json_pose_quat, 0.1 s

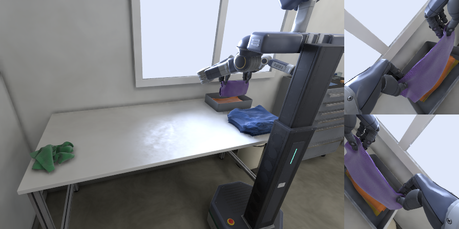R 596 -208 1026, 4 2 -100, 93 37 5, 1, tips 15 35 124, 22 53 126, 3 51 127, -13 47 122, -28 49 109. L 586 -6 1029, 5 -1 -100, -96 27 -5, 3, tips 17 -34 125, 22 -52 126, 3 -52 127, -12 -47 122, -28 -48 109. Base. Camera -742 840 1491, 85 -26 -46, -27 -96 4
{"right": {"position": [0.596, -0.208, 1.026], "rotation": [0.012, 0.560, 0.828, 0.020], "gripper": 0.001, "thumb": [0.015, 0.035, 0.124], "index": [0.022, 0.053, 0.126], "middle": [0.003, 0.051, 0.127], "ring": [-0.013, 0.047, 0.122], "little": [-0.028, 0.049, 0.109]}, "left": {"position": [0.586, -0.006, 1.029], "rotation": [0.018, -0.602, 0.798, -0.016], "gripper": 0.003, "thumb": [0.017, -0.034, 0.125], "index": [0.022, -0.052, 0.126], "middle": [0.003, -0.052, 0.127], "ring": [-0.012, -0.047, 0.122], "little": [-0.028, -0.048, 0.109]}, "base": [0.000, 0.000, 0.000]}

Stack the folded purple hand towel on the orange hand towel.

{"right": {"position": [0.591, -0.209, 1.007], "rotation": [0.009, 0.561, 0.828, 0.019], "gripper": 0.000, "thumb": [0.021, 0.080, 0.099], "index": [0.018, 0.024, 0.111], "middle": [0.006, 0.036, 0.118]}, "left": {"position": [0.582, -0.006, 1.009], "rotation": [0.016, -0.602, 0.798, -0.014], "gripper": 0.000, "thumb": [0.021, -0.079, 0.099], "index": [0.018, -0.024, 0.112], "middle": [0.005, -0.035, 0.117], "ring": [-0.012, -0.048, 0.122]}}
